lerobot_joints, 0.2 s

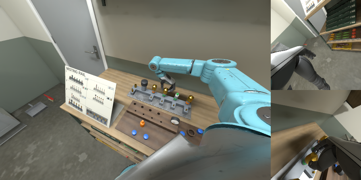R joints 77 59 -86 85 72 -114 164, 408 -466 969, -1 0 -100, -74 -67 1, 29, tips 15 24 124, 24 68 125, 6 68 125. L joints -59 35 11 112 21 -15 15, 150 400 754, 0 0 -100, -100 0 0, 96, tips 15 12 123, 21 -106 124, 4 -106 125. Torso joints 377. Base. Head -30 46. Camera 116 -40 1435, 61 -35 -71, -50 -87 0
{"right_j1.pos": 76.7, "right_j2.pos": 58.6, "right_j3.pos": -85.7, "right_j4.pos": 85.1, "right_j5.pos": 71.7, "right_j6.pos": -114.5, "right_j7.pos": 163.5, "right_grip.pos": 30, "right_thumb_x.pos": 15.2, "right_thumb_y.pos": 23.9, "right_thumb_z.pos": 124.1, "right_index_x.pos": 24.0, "right_index_y.pos": 68.0, "right_index_z.pos": 125.2, "right_middle_x.pos": 5.6, "right_middle_y.pos": 67.8, "right_middle_z.pos": 125.1, "left_j1.pos": -58.7, "left_j2.pos": 34.6, "left_j3.pos": 11.2, "left_j4.pos": 112.3, "left_j5.pos": 21.5, "left_j6.pos": -14.9, "left_j7.pos": 15.0, "left_grip.pos": 100, "left_thumb_x.pos": 15.2, "left_thumb_y.pos": 12.0, "left_thumb_z.pos": 123.1, "left_index_x.pos": 21.2, "left_index_y.pos": -105.7, "left_index_z.pos": 124.2, "left_middle_x.pos": 4.1, "left_middle_y.pos": -106.2, "left_middle_z.pos": 125.3, "t1.pos": 377.1, "forward.pos": 0.0, "left.pos": 0.0, "turn_left.pos": 0.0, "pan.pos": -29.8, "tilt.pos": 45.5}

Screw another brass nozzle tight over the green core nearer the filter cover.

{"right_j1.pos": 77.7, "right_j2.pos": 62.2, "right_j3.pos": -88.5, "right_j4.pos": 94.4, "right_j5.pos": 64.9, "right_j6.pos": -110.8, "right_j7.pos": 152.9, "right_grip.pos": 34, "right_thumb_x.pos": 15.2, "right_thumb_y.pos": 21.4, "right_thumb_z.pos": 124.1, "right_index_x.pos": 24.0, "right_index_y.pos": 71.0, "right_index_z.pos": 125.2, "right_middle_x.pos": 5.6, "right_middle_y.pos": 70.8, "right_middle_z.pos": 125.1, "left_j1.pos": -58.8, "left_j2.pos": 34.6, "left_j3.pos": 11.3, "left_j4.pos": 112.3, "left_j5.pos": 21.5, "left_j6.pos": -14.8, "left_j7.pos": 15.0, "left_grip.pos": 100, "left_thumb_x.pos": 15.2, "left_thumb_y.pos": 12.0, "left_thumb_z.pos": 123.1, "left_index_x.pos": 21.2, "left_index_y.pos": -105.7, "left_index_z.pos": 124.2, "left_middle_x.pos": 4.1, "left_middle_y.pos": -106.2, "left_middle_z.pos": 125.3, "t1.pos": 376.9, "forward.pos": -0.1, "left.pos": -0.1, "turn_left.pos": 0.0, "pan.pos": -29.8, "tilt.pos": 45.5}
